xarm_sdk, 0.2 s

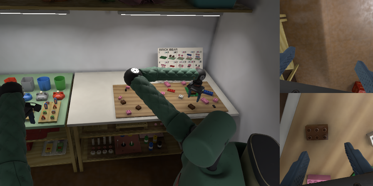R 59 -849 80, 1 0 -100, 84 -54 1, 65. L 865 -51 326, 0 0 -100, 0 100 0, 110. Base. Camera 268 564 1071, 12 -81 -58, -98 -18 6
right.set_servo_cartesian([58.7, -849.2, 80.2, 179.4, -0.1, 57.6])
right.set_gripper_position(505)
left.set_servo_cartesian([865.0, -51.2, 326.1, 179.9, -0.1, -180.0])
left.set_gripper_position(850)
base.move(0.0, 0.0, 0.0)

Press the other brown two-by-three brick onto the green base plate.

right.set_servo_cartesian([60.0, -826.1, 68.7, 180.0, -0.3, 49.6])
left.set_servo_cartesian([865.0, -51.2, 326.1, 179.8, -0.1, -180.0])
base.move(0.0, 0.1, 0.0)
